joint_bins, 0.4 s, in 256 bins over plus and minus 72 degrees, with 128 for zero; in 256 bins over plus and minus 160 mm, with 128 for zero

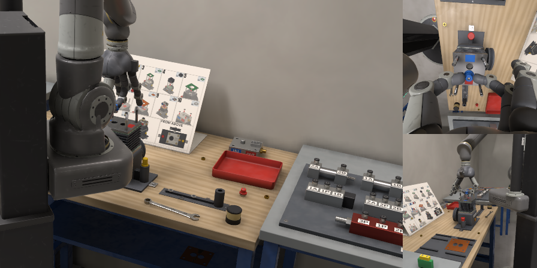R joints -23 -3 32 136 -13 55 -2, 247 274 1002, 0 -1 -100, 75 67 -1, 15, tips 0 -22 159, 30 98 175, 0 16 161, -30 98 175. Torso joints 748. Base. Camera -321 -1184 1596, 47 79 -39, 88 -48 9

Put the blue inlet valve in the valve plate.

127 133 129 130 127 121 135 0 128 128 128 128 128 128 128 128 128 128 128 128 128 128 128 128
